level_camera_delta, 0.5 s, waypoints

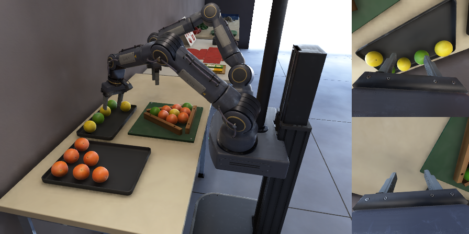R -111 517 1381, 0 100 0, 29 0 -96, 68. L -296 538 1101, -24 97 8, -68 -10 -73, 68. Base. Camera 628, 0 48 88, 100 -1 0

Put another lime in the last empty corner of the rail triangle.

R500500500 L439527492503512506500 B500500500
